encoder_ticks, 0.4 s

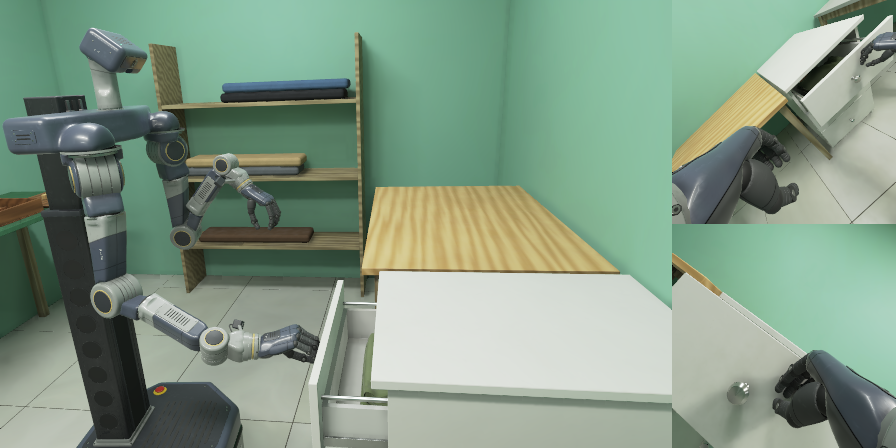R joints 53 7 -32 64 110 -33 -113, 574 -284 111, 70 13 -71, 70 12 71, 6, tips 15 36 124, 21 58 126, 4 58 125, -13 58 122, -28 60 109. L joints 50 9 -49 135 15 -100 -5, 382 175 302, 5 -1 -100, -97 25 -5, 31, tips 15 -24 124, 21 -70 125, 4 -70 125, -13 -71 122, -28 -73 109. Torso joints 538. Base. Camera 687 -1230 747, -5 95 -30, 100 4 -4
2646,2129,1681,2780,3300,1670,757,6,15,36,124,21,58,126,4,58,125,-13,58,122,-28,60,109,2617,2146,1490,3584,2223,906,1989,31,15,-24,124,21,-70,125,4,-70,125,-13,-71,122,-28,-73,109,538,0,0,2048

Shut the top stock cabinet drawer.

2546,2237,1685,2671,3436,1722,694,8,15,36,125,21,58,126,4,60,125,-13,61,122,-28,60,109,2616,2149,1490,3584,2224,905,1991,31,15,-24,124,21,-70,125,4,-71,125,-13,-71,122,-27,-73,109,538,0,0,2048
